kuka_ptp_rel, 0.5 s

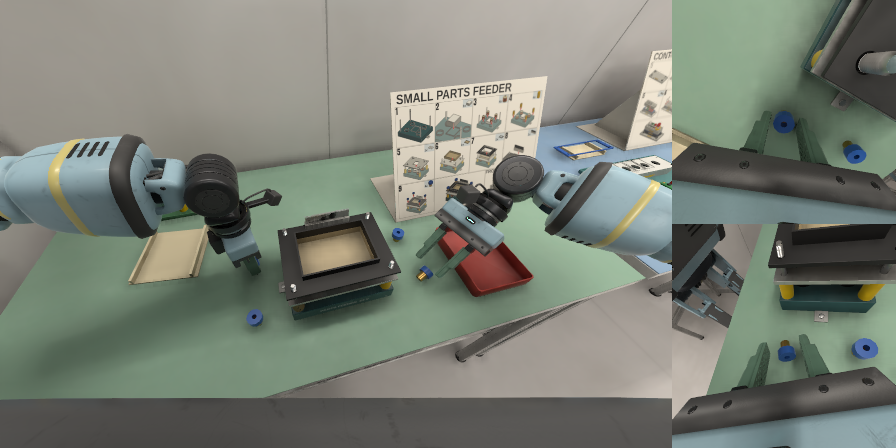R joints 98 54 -83 97 126 -79 -87, 434 -194 931, -38 61 -70, 84 54 1, 42. L joints 121 42 -106 114 89 -77 11, 450 180 910, 1 0 -100, -87 -49 -1, 36. Torso joints 430. Base. Head 0 49. Camera 180 0 1337, 66 0 -75, 0 -100 0

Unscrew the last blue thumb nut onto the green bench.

R: PTP_REL {A1 -3.71, A2 1.13, A3 -0.37, A4 1.10, A5 -2.32, A6 5.81, A7 1.17}
R: GRIP(0.0)
L: PTP_REL {A1 -0.03, A2 0.01, A3 -0.01, A4 -0.10, A5 0.02, A6 0.02, A7 -0.10}
